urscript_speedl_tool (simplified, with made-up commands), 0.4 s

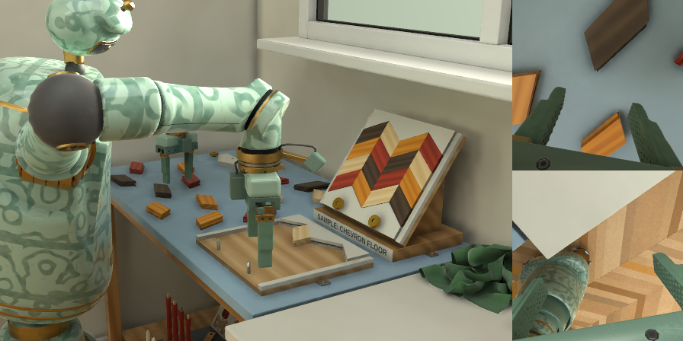R 5 412 985, 0 100 0, 14 0 -99, 110. L -216 561 1813, -2 100 -4, 70 4 71, 66. Base. Camera 628, 0 29 96, 100 0 0

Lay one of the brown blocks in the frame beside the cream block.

right: speedl(in_tool([0.000, 0.000, 0.000, 0.00, 0.00, 0.00]), a=5)
right: rq_move(0)
left: speedl(in_tool([0.191, -0.006, 0.027, -0.10, 0.04, 1.11]), a=5)
left: rq_move(103)
set_base([0.000, 0.000, 0.000])
